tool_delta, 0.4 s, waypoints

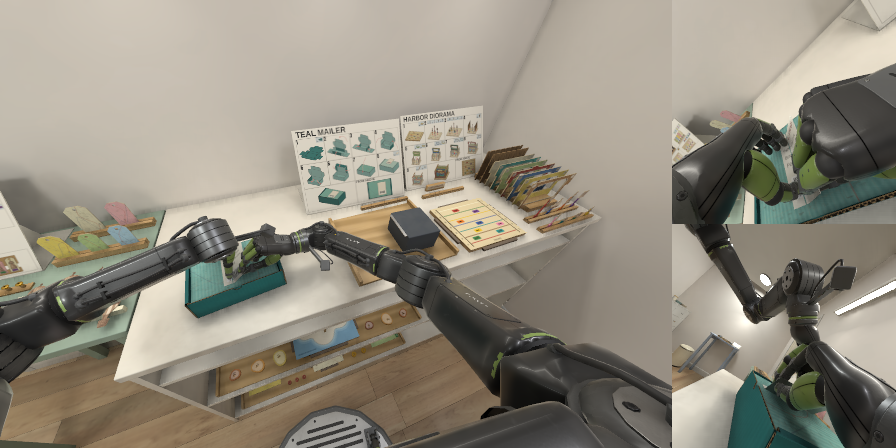R -233 475 335, -77 52 -36, -48 -85 -20, 0, tips 16 44 123, 17 54 125, 7 45 63, -10 43 56, -22 42 51. L -287 480 358, -17 98 -4, 50 6 -87, 56, tips 13 -11 124, 21 -81 126, 4 -82 125, -13 -82 122, -28 -84 110. Base. Camera 1405, 0 69 73, 100 0 0

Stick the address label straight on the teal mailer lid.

R500500500t500496500i498505500m500500501r500500500l501499500 L500501508499499500499t506498501i501498500m500500499r500500500l500500500 B500500500
